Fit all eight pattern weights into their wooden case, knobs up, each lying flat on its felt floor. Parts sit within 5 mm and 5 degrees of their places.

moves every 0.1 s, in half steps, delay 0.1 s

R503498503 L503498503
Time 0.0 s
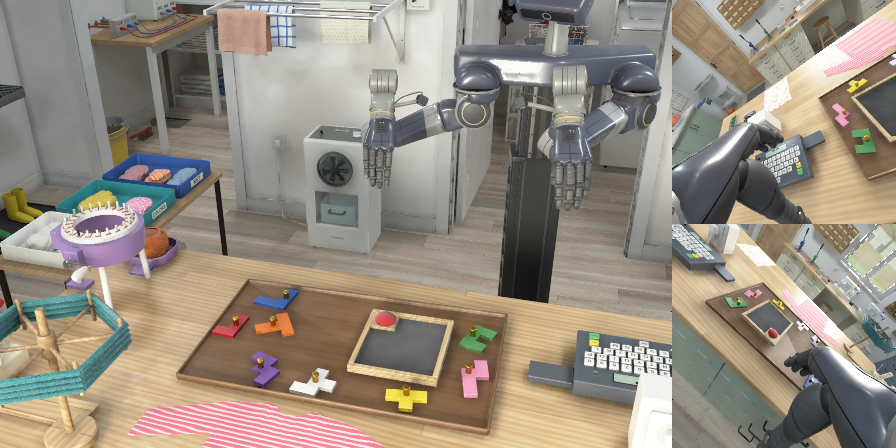C528 R524689680500600500487500401096t515488623i521606624m504606625r487607622l472604602e522694758 L612668604500600500512500599096t515512623i521394624m504394625r487393622l472396602e634671681

hold
Li501500500r500511501l500502501
Li502500500m501500500r500542494l502524507
Lm502500500r502564467l506554496
Li502500500r503553447l507562468
Lr502525452l504540454
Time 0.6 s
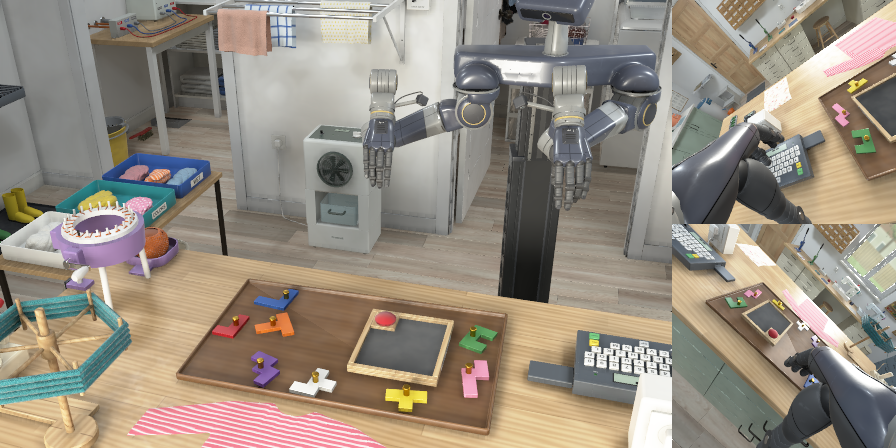C528 R524689680500600500487500401096t515488623i521606624m504606625r487607622l472604602e522694758 L612668604500600500512500599096t515512623i523395624m505394625r488435615l474421609e634671681

Ll502513464
Lr500500493
Lr500500498
Ll501500498
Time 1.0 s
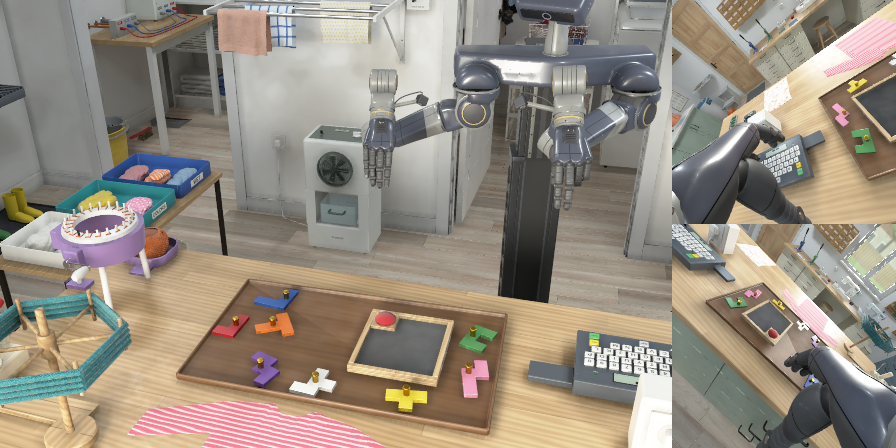C528 R524689680500600500487500401096t515488623i521606624m504606625r487607622l472604602e522694758 L612668604500600500512500599096t515512623i524395624m506394625r490460567l478461564e634671681

Ri501500500r500489501l500498501
Ri502500500m501500500r500458494l502476507 Ll500500498
Rm502500500r502436467l506446496 Ll500500498
Rm502500500r503447447l507438468
Ri501500500r502475452l504460454 Ll500500498
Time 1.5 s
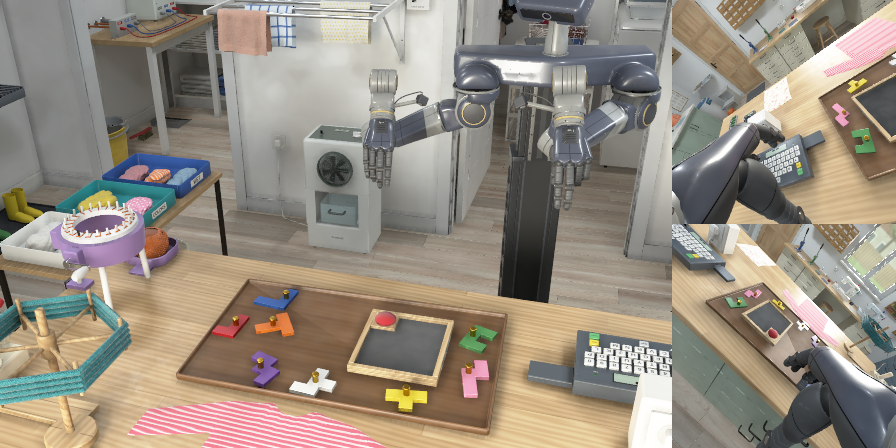C528 R524689680500600500487500401096t515488623i523605624m505606625r488565615l474579609e522694758 L612668604500600500512500599096t515512623i524395624m506394625r490460567l479461561e634671681

hold
Rl501500485
Rr500500498l501500497
Rl501500498 B501498502
